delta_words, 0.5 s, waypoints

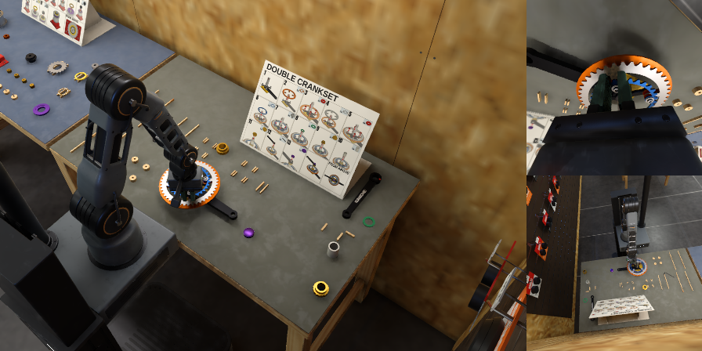R -227 1198 898, 0 100 0, -100 0 -2, 14. Base. Camera 1273, 0 78 63, 100 0 0

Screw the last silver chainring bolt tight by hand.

R right 12 away 7 ccw 53 tipright 1 B500500500
